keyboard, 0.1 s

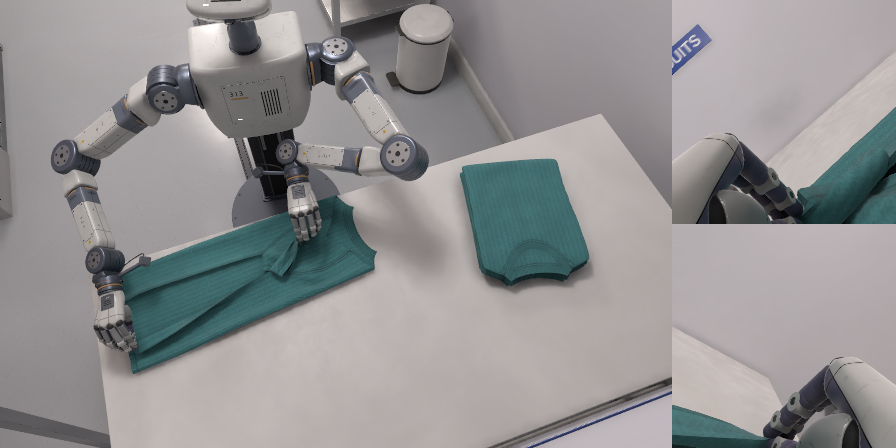R -555 1284 342, 27 72 -64, 12 -69 -72, 0, tips 15 41 125, 23 52 126, 8 52 126, -13 47 122, -28 49 109. L -136 1261 624, 13 80 -58, -11 59 80, 0, tips 15 -38 125, 21 -52 126, 5 -50 127, -13 -47 122, -27 -49 110. Base. Camera 1333, -3 89 46, 100 4 0

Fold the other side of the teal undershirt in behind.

R> f1 L> f4 w2
